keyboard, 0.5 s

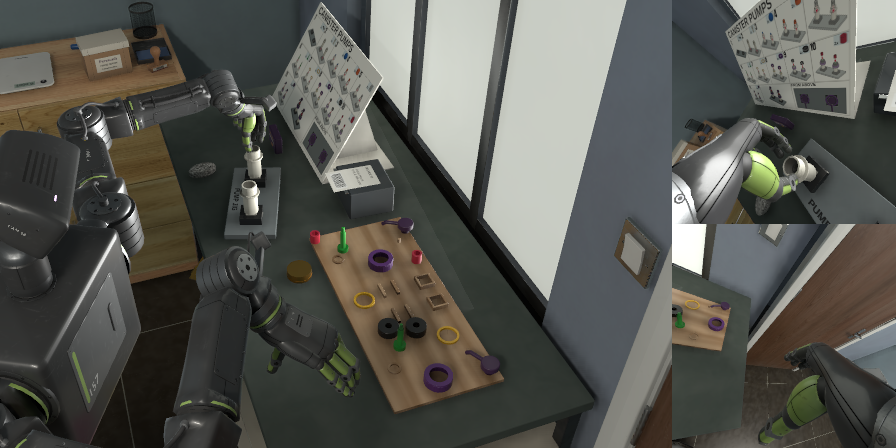R -35 903 717, 0 100 0, 99 0 -15, 96, tips 15 -12 123, 21 106 124, 4 106 125, -13 107 122, -28 104 102. L -196 1048 1515, 0 100 -3, -31 -3 -95, 30, tips 15 -24 124, 24 -69 126, 6 -69 125, -10 -41 62, -22 -40 57. Base. Camera 1183, 0 65 76, 100 0 0

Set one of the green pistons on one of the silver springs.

L> d64 r9 s75 x10 thumb 0 -6 -1 index 0 5 -1 middle 0 4 -1 ring 0 0 3 little 0 1 2
